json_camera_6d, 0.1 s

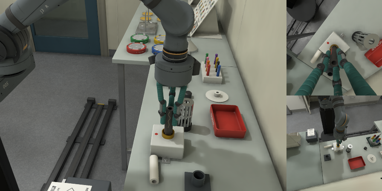R 78 69 813, -2 84 54, 21 -53 82, 23. Base. Camera 613, 1 -84 -54
{"arm": {"position": [0.078, 0.069, 0.813], "rotation": [-0.977, -0.130, 0.171, 0.214, -0.527, 0.823], "gripper": 0.023}, "base": [0.000, 0.000, 0.000]}

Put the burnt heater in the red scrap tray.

{"arm": {"position": [0.078, 0.065, 0.811], "rotation": [-0.977, -0.130, 0.171, 0.214, -0.527, 0.823], "gripper": 0.012}, "base": [0.000, 0.000, 0.000]}
